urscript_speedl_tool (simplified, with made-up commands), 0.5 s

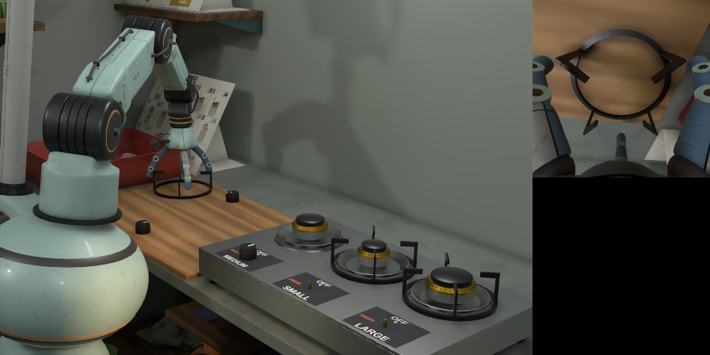R -229 629 2083, 0 100 -1, -25 1 97, 142, tips 0 -98 136, 84 48 138, -84 48 137. Base. Camera 673, 0 29 96, 100 -1 0

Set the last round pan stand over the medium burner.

speedl(in_tool([0.000, 0.001, 0.052, 0.00, 0.00, 0.00]), a=5)
rq_move(0)
set_thumb([0.000, 0.016, 0.012])
set_index([-0.008, -0.004, 0.008])
set_middle([0.010, -0.006, 0.010])
set_base([0.000, 0.000, 0.000])
